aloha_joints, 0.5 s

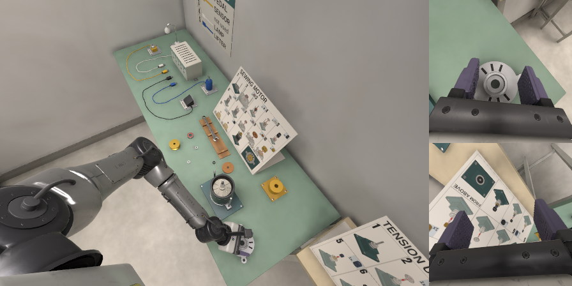R joints -22 46 25 118 52 -94 138, 326 -511 1108, 18 1 -98, -71 69 -13, 94. L joints 34 29 -104 97 -27 -28 -108, 313 -10 901, 40 -68 -61, -87 -50 -1, 61. Torso joints 600. Base. Head 45 61. Camera 206 46 1731, 34 34 -88, 71 -71 0
[0.597, 0.509, -1.810, 1.699, -0.466, -0.493, -1.884, 0.65, -0.380, 0.806, 0.436, 2.054, 0.902, -1.642, 2.407, 1.00, 0.600, 0.000, 0.000, 0.000, 0.787, 1.066]

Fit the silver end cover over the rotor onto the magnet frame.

[0.512, 0.476, -1.742, 1.555, -0.577, -0.389, -1.827, 0.65, -0.380, 0.806, 0.436, 2.054, 0.902, -1.642, 2.407, 1.00, 0.600, 0.000, 0.000, 0.000, 0.786, 1.066]
